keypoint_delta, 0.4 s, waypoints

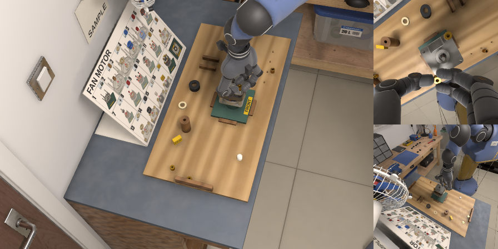R 43 1163 775, 0 100 0, 80 0 59, 2, tips 0 -14 158, 15 10 160, -15 10 160. Base. Camera 1330, -9 87 49, 100 10 0

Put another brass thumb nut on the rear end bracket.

R501510501504501503497501498t500503499i500499499m500498499 B500500500
